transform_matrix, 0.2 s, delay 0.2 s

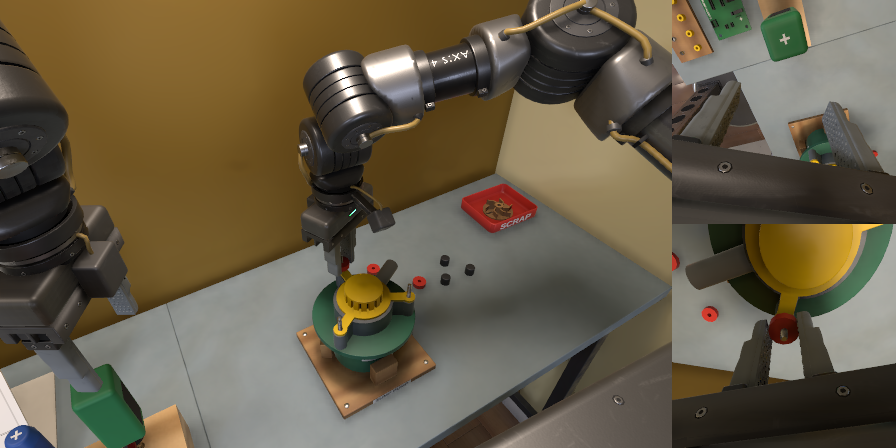R 504 50 959, 0 0 -100, -49 87 0, 24. L 386 345 1094, 0 0 -100, 90 -43 0, 74. Camera 70 231 1432, 71 -29 -65, -41 -91 -4
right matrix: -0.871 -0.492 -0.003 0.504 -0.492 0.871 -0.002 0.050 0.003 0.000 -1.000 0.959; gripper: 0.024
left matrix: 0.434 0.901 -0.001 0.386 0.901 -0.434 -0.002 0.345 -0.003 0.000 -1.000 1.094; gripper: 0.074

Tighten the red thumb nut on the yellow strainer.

right matrix: -0.934 -0.358 0.006 0.504 -0.358 0.934 -0.002 0.050 -0.005 -0.004 -1.000 0.959; gripper: 0.000
left matrix: 0.435 0.901 0.000 0.385 0.901 -0.435 -0.002 0.346 -0.001 0.001 -1.000 1.094
